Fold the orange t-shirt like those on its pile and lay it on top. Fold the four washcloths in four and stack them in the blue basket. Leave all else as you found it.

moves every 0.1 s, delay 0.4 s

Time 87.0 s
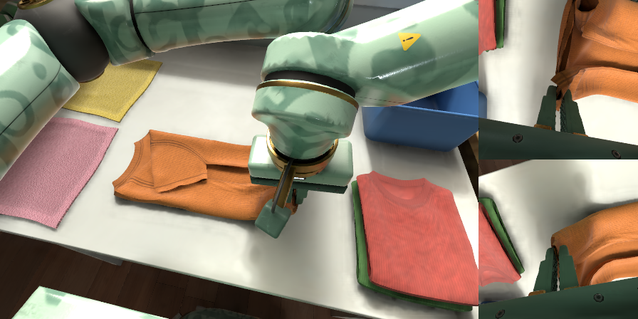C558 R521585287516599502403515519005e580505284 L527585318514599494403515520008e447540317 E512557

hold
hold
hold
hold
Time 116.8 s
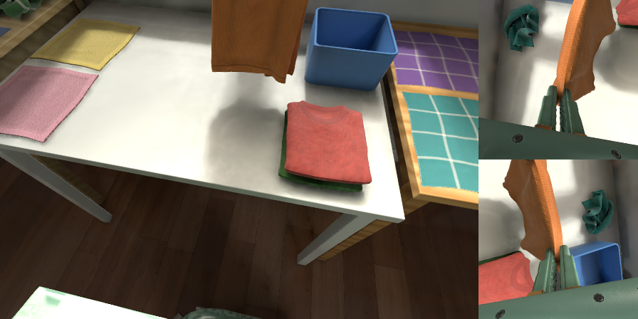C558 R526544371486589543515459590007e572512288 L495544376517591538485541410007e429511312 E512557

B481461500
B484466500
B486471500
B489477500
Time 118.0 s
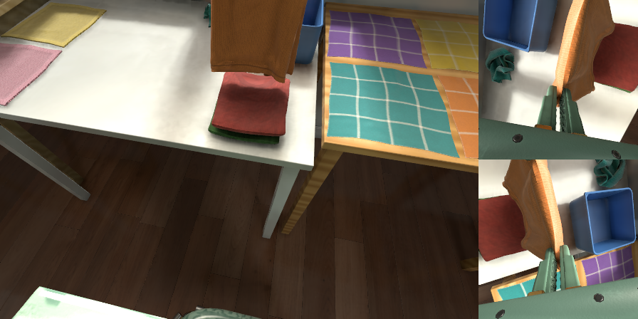C558 R526544371486589543515459590007e571512289 L495544376517591538485541410007e429511313 E512557

hold
hold
hold
hold
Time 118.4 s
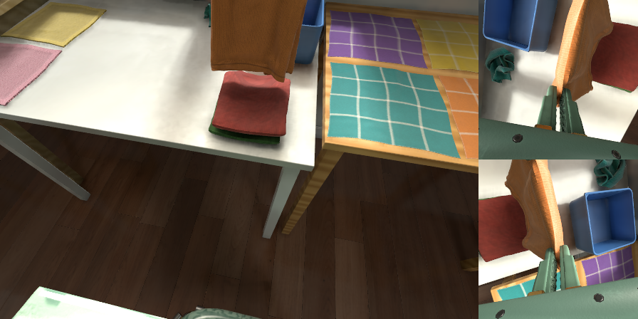C558 R526544371486589543515459590007e572512288 L495544376517591538485541410007e429511312 E512557

hold
hold
hold
hold
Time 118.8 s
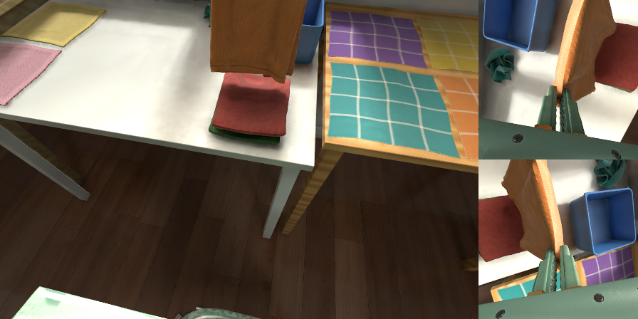C558 R526544371486589543515459590007e572512288 L495544376517591538485541410007e429511312 E512557

hold
hold
hold
R502499507 L502500507
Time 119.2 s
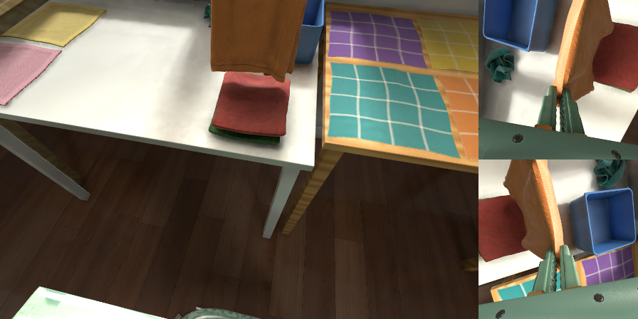C558 R526544371486589543515459590007e572512288 L495544376517591538485541410007e429511312 E512557

R504500515 L504500515
R504502519501499500500 L505502518501499500500
R504503518 L504504517
R504504516 L504505515
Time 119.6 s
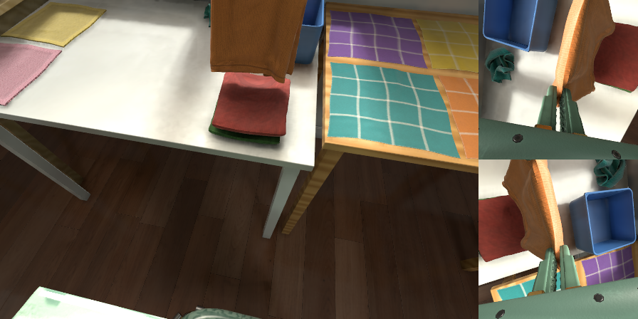C558 R526544371486589543515459590007e572512288 L495544376517591538485541410007e429511312 E512557

R504505513501499499500 L504506513501499500500
R502508509502499499500 L502509508502499500500
R501510504 L501511503
R501514498503500500500 L500515498503499499500
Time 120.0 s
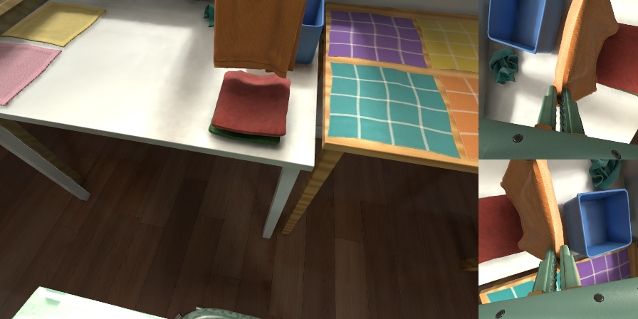C558 R528546379485589543515459590007e561515290 L497546383517591539485541410007e437513314 E512557

R500519494504500499500 L499519494504499499500
R499521490503500499500 L498520490504500499500
R497519487503500500500 L497519487503500500500
R498517484504500500500 L497517484503500500500
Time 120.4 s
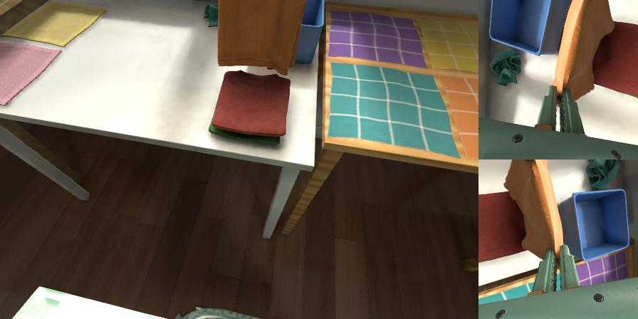C558 R528550382486588544514457589007e562518291 L499550387517590541486543411007e437516315 E512557

R498518481504500500500 L498516482504500499500e479502497
R497517480503499499500 L497517480504500499500
R497516481503499499500 L497515481503500499500
R498510487 L498510487
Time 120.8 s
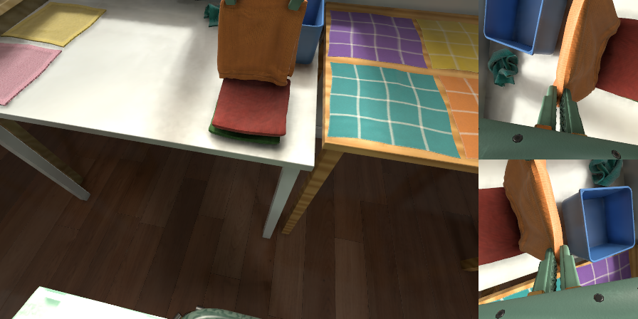C558 R528559378487586549513452587007e575521290 L498559382517587545487548413007e429520315 E512557

hold
hold
hold
R500499499
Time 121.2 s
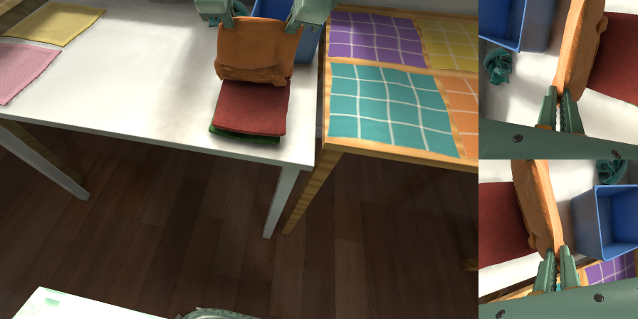C558 R527565371487584554513448584007e583524288 L497565375519585550487552416007e422521314 E512557

hold
hold
hold
R500492502499500500500 L500492503
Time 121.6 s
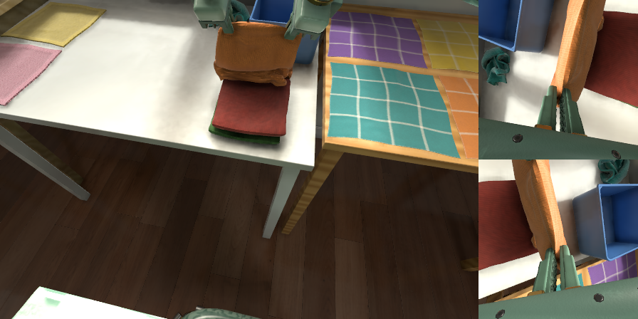C558 R527566370487583554513448584007e583524288 L497566374519585550487552416007e422521313 E512557

R501484505498500500500 L501484506499500501500
R501478509498500500500 L501478508497500501500
R502476511497500501500 L502476509496500500500
R502473512497500501500 L502474512497500500500
R502473513498500500500 L502473514498500500500
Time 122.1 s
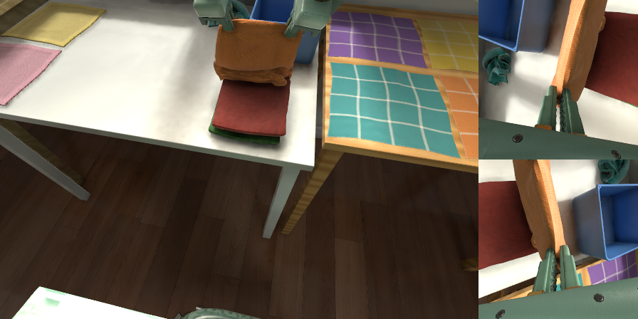C558 R527563371487584552513449585007e582522288 L497563376518585549487551415007e423520313 E512557

R502474515499500500500 L502474515498499500500
R502476516499500500500 L502476515
R502480515 L503480513500500500500
R502484512 L502484511500500500500
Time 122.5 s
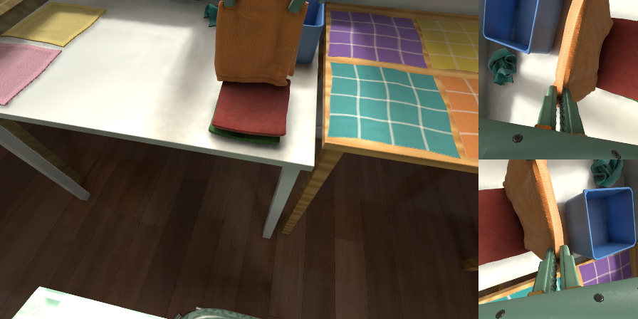C558 R528554375486586549513453587007e576519289 L497554380518588545487547413007e428517314 E512557

R501490506500500500500 L501491506
L500496502
hold
hold
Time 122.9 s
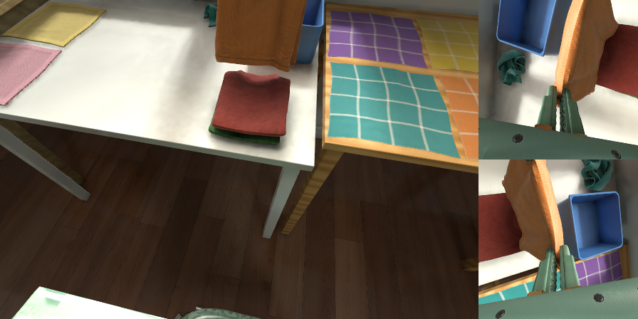C558 R528545382486587547513454588007e563515290 L499545386517589543487546412007e436514314 E512557

hold
hold
hold
hold
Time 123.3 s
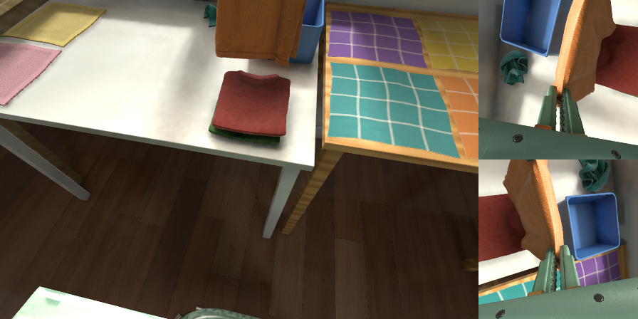C558 R529544383486587547513455588007e557514290 L499544388517588543487546412007e439513314 E512557

hold
hold
hold
hold
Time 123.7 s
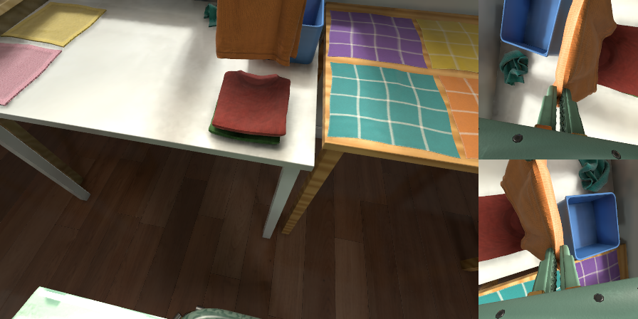C558 R529544383486587547513455588007e557514290 L498544388517588543487546412007e439513314 E512557

hold
hold
hold
hold
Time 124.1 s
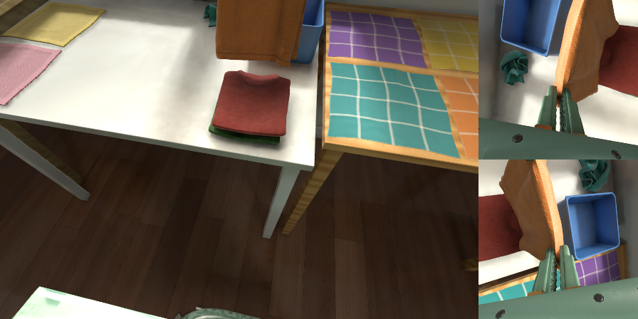C558 R529544383486587547513455588007e557514290 L498544388517588543487546412007e439513314 E512557

hold
hold
hold
hold
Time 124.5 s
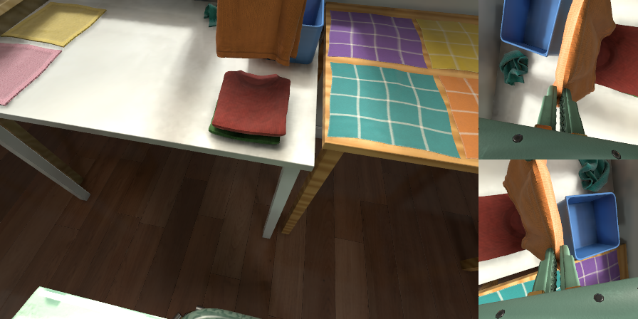C558 R529544383486587547513455588007e557514290 L498544388517588543487546412007e439513314 E512557

hold
hold
hold
hold
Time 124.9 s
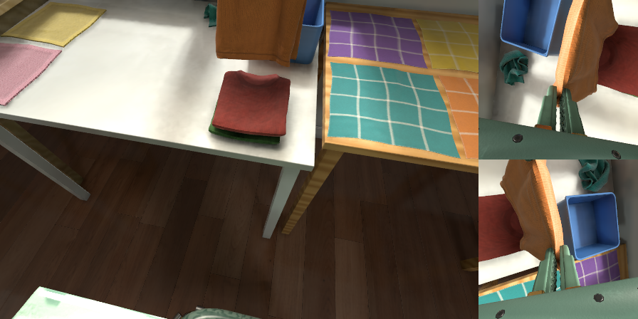C558 R529544383486587547513455588007e557514290 L498544388517588543487546412007e439513314 E512557

hold
hold
hold
R501500505502500499500 L501501505502500500500
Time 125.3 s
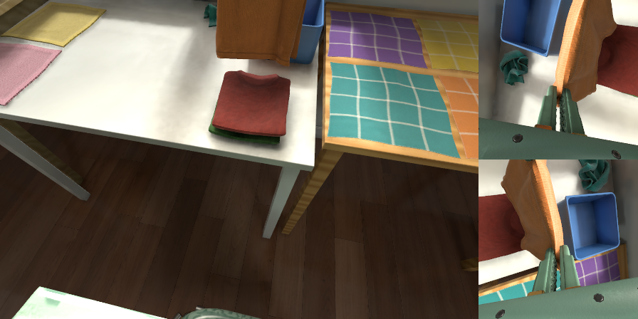C558 R529544383486587547513455588007e557514290 L498544388517588543487546412007e439513314 E512557

R503502512505500499500 L502502512505500500500
R503506516507500499500 L503506516507500499500
R504509517509500499500 L504508517509500498500
R503512516510500498500 L503511516510500498500
R503513515510500498500 L503514514510500499500
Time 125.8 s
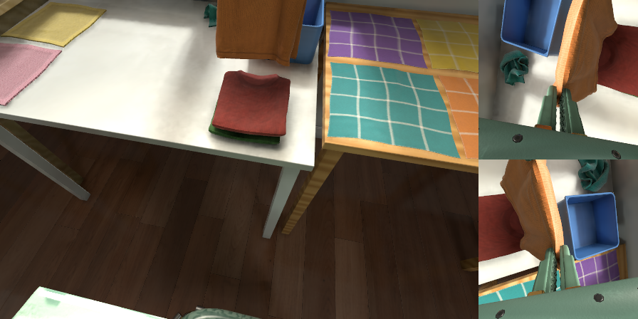C558 R529544384486587548513454588007e555515290 L499544389517588544487547412007e440513314 E512557

R501515512509500499500 L502516512509500499500e494508502
R502516509508500500500 L501516509507500499500
R501517506506499500500 L501516506506500499500
R501515502504499499500 L501515503505499499500
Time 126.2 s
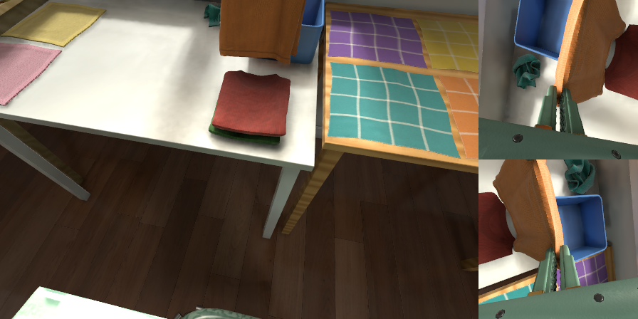C558 R530548391488581558512443581007e557518291 L500548396519582554488557419007e440517315 E512557

R499510494502500499500 L499510495
R497505485 L496504485500500500500
R496502478499500500500 L495502478
R495502475 L495502475499500500500
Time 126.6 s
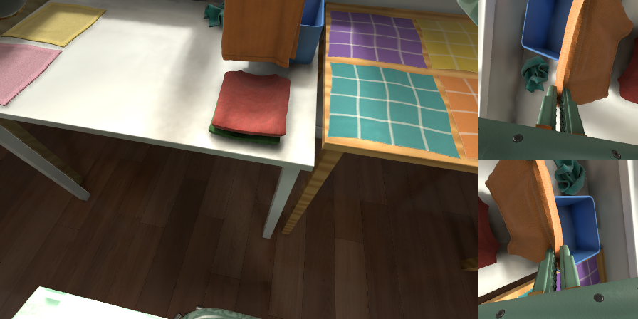C558 R531555396489574566512435575007e563524292 L501555400520575563488565425007e437521316 E512557

R495503472499500501500 L495502472
R496503469 L494502470499500500500
R495502467498500500500 L495502468498500500500
R495502467e519497493 L495502467e484491495
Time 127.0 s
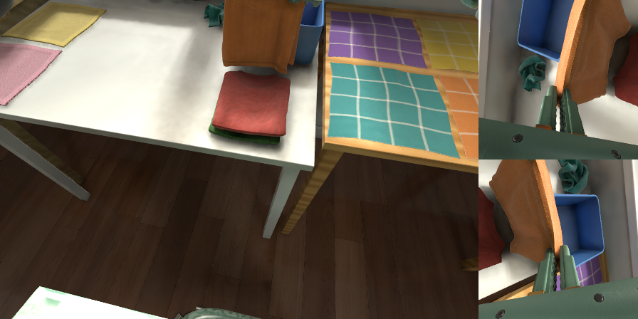C558 R530559391489573567511433574007e572524291 L500559395520574564489567426007e431522315 E512557

R496503469 L495503469499500501500
R496505470499500500500 L496505470
R496507473 L496508473
R496511475 L496510475499500500500
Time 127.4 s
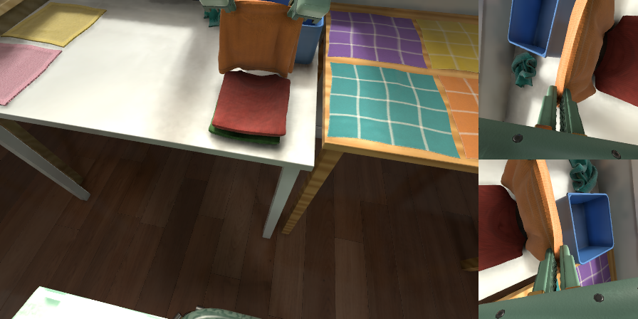C558 R528560378489574567512434575007e582522288 L498560383520575563489566425007e422520314 E512557

R497512479 L497511479
R497510484 L498510484
R499506490 L498506491
hold
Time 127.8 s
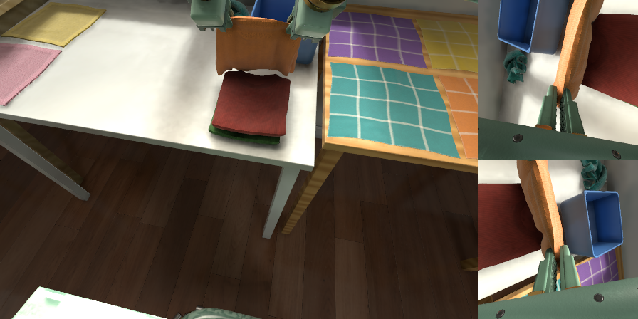C558 R526562366489574566512435575007e589521285 L496562370520576562489565425007e416518311 E512557

R500499499499500500500
hold
hold
hold
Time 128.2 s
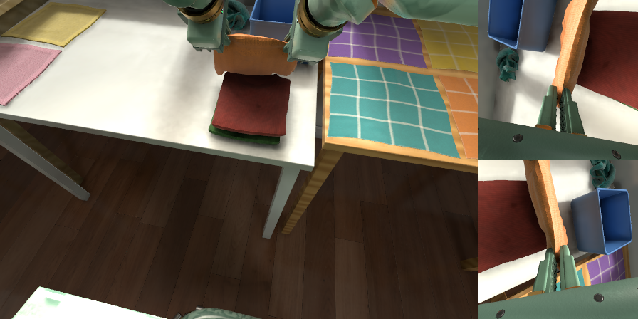C558 R525566359489575566512435575007e592522284 L495566364520576562489564424007e414519311 E512557

hold
hold
hold
hold
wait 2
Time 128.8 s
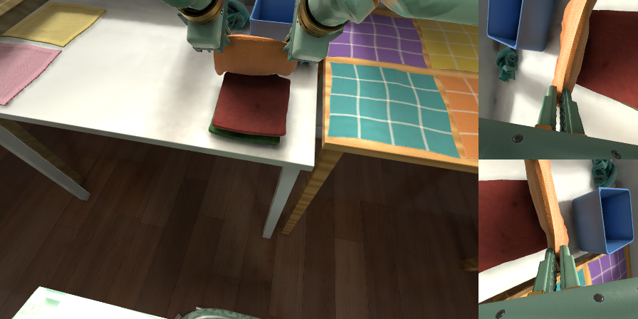C558 R525566359489575565512436576007e592522284 L495567364520576561488564424007e414519311 E512557

R499503494501500500500 L500503494501500500500
R498508489 L499508489
R498512485501500500500 L498512485501500500500
R498514484502500500500 L497514484502500500500
R498516482 L497516483
R497518482501500500500 L497517482501500500500
R497520482501500499500 L497520482501500500500
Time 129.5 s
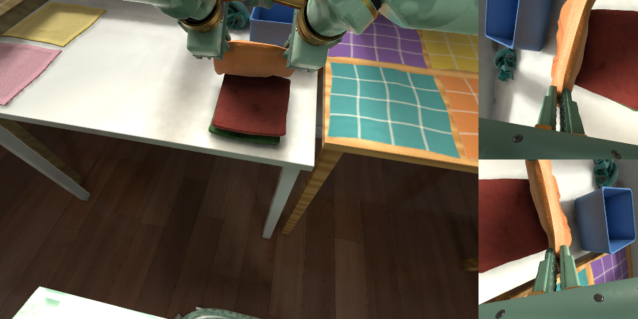C558 R525569356489575566512435575007e593522284 L495569361520576562488565425007e413519311 E512557

R497521482 L497522483502500500500
R497523482501499500500 L498523483
R498523484502499500500 L498523483e502510502
R498523485 L498523485501500500500e502510502
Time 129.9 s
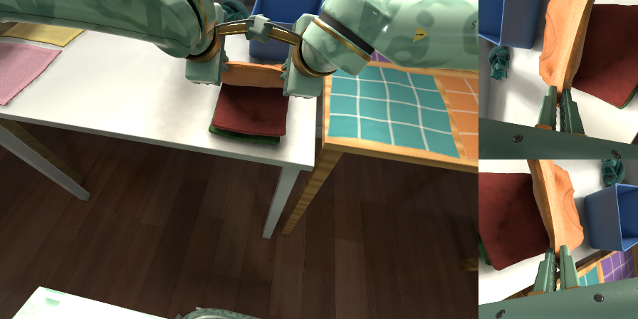C558 R524576349489573567512434574007e595525283 L493576354520574564488566426007e411522310 E512557

R498522486 L498522486
R498520487501500500500e498506501 L498521488501500500500
R498519488e490490504 L498520489502500500500
R498517490501500499500e484475506 L498517491
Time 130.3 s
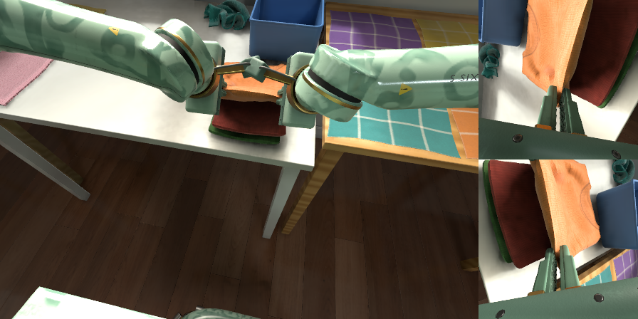C558 R523586342489572569511432573007e596530283 L492586347520573565489568427007e411527311 E512557

R500514493e479470506 L498513492
R501507495e486479503 L499507495
R501502497500500500500e494493501 L500502498
hold
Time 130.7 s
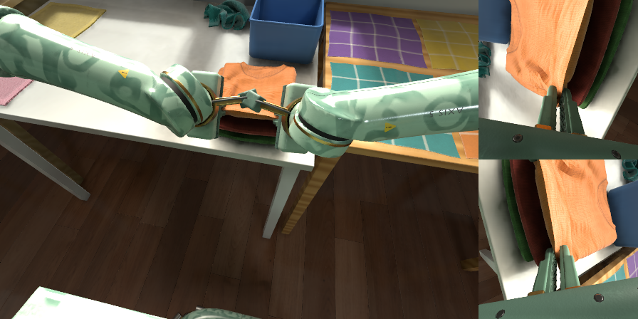C558 R521595337489571570511431572007e594531285 L492595342521572566489569429007e411533312 E512557

hold
hold
hold
hold
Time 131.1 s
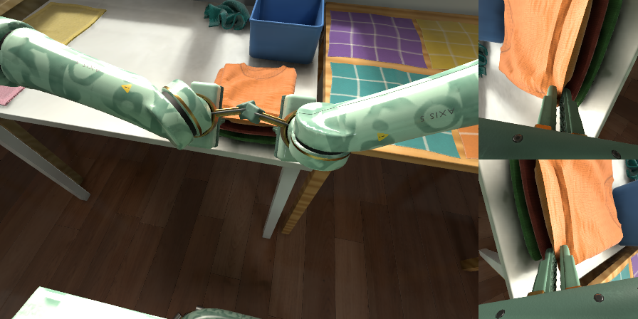C558 R522598336489570571511430571007e589523286 L491598340521572566489569429007e412535312 E512557

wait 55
R500500499500500500519 L500500499500500500519
R500499499 L500499499
R500498499499500500512 L500498499500500500520
R500498498497500500500 L500498498498500500500
R500500496494500501500 L500500496495500500500
R499502493491500502500 L499501494492500501500
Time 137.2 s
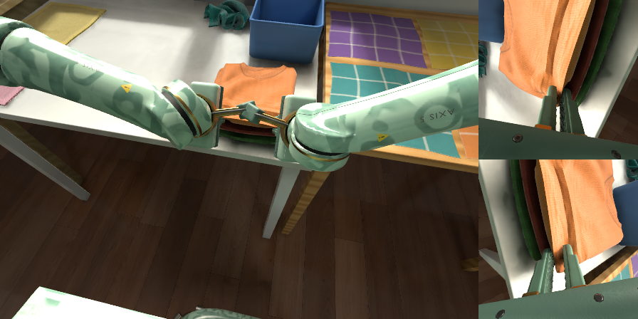C558 R522598336490570570511430571026e589523286 L491598340521572566489569429020e412535312 E512557

R498502492490500502500 L499502492490500502500
R498502490489500502500 L499503491490499502500
R498503488488500502500 L498504489489500501500
R497504486487500502500 L498503487488500501500
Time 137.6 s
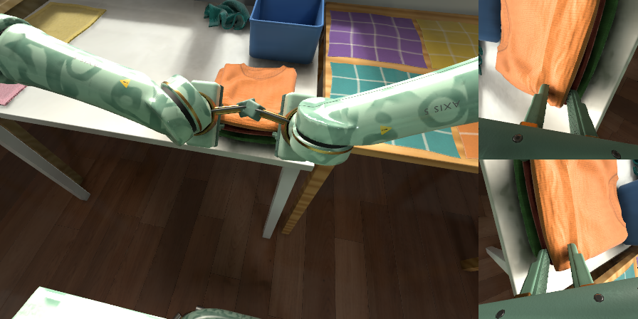C558 R522598334489575566511435575027e589522286 L491598339520575563488565425027e411534312 E512557

R497503484486500502503 L497503485487500502503
R497500481486500502500 L497501483487500502500
R496495479486500502503 L497498481487500502500
R497489481487501501500 L496493481486500502500
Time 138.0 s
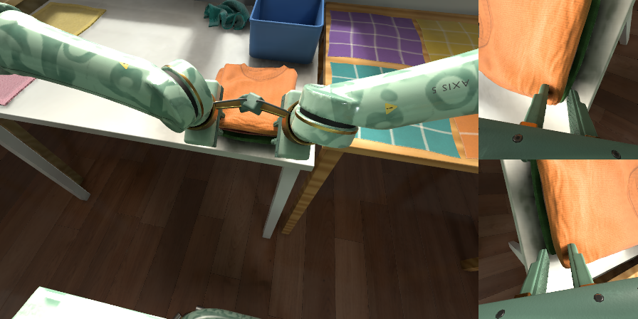C558 R521599330486584552513449585027e591522285 L490600335518584550487553416027e411532312 E512557

R499485484488501500503 L496489483486500502503
R506484487491500498500 L493486489489500502500
R513483490493500496500 L490483495493499503500
R520483491494501496500 L485482498495499503500
